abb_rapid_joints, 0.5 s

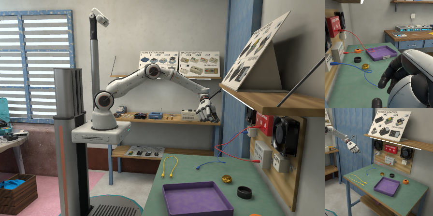R joints -25 54 63 -89 110 130, 763 70 965, 47 -40 -79, -46 -87 18, 12, tips 24 43 155, 25 90 157, 9 62 105, -14 57 94, -31 55 85. Torso joints 517. Base. Camera 604 -1299 1297, -13 98 -18, 99 13 1
MoveAbsJ [-25.2,53.6,63.0,-89.5,110.1,130.4], vmax, fine, tool0;
g_MoveTo 11.7;
Set_thumb [23.7,43.0,155.0];
Set_index [24.9,90.5,157.1];
Set_middle [8.7,61.7,105.4];
Set_ring [-14.1,57.2,93.8];
Set_little [-30.5,55.5,84.8];
Set_torso [516.9];
Set_base [0.0,0.0,0.0];

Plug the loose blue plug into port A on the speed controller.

MoveAbsJ [-15.3,58.4,55.9,-80.5,119.2,137.4], vmax, fine, tool0;
g_MoveTo 11.5;
Set_thumb [23.5,42.5,155.0];
Set_index [24.8,90.3,157.0];
Set_middle [8.3,61.8,104.9];
Set_ring [-14.1,57.2,93.9];
Set_little [-30.1,55.5,84.4];
Set_base [-0.1,-0.2,0.0];
